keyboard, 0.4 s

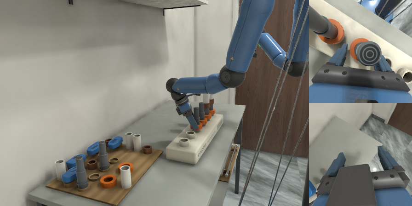R 535 173 1595, -23 71 67, 94 0 33, 94. L 183 440 1167, 45 89 -5, -10 0 -99, 70. Base. Camera 542, -1 27 96, 100 5 0

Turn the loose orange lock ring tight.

L> d3 s6 q51
